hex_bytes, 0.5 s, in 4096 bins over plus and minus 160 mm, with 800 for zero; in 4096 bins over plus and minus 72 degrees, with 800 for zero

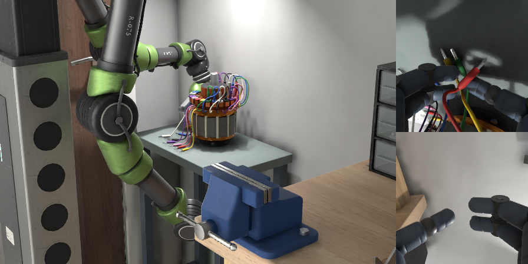R 192 673 1459, 77 0 64, -64 -1 77, 14, tips 0 -16 130, 12 15 131, -12 15 131. L -19 657 2019, -27 91 -32, 93 33 16, 8, tips 0 13 130, 12 -12 130, -12 -12 130. Base. Camera 672, 0 32 95, 100 1 0

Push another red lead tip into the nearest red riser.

800800800800800800E2A80080080080080080080080080080880D7E17FD7FD7D2EE7800800800800800800800800800800800800
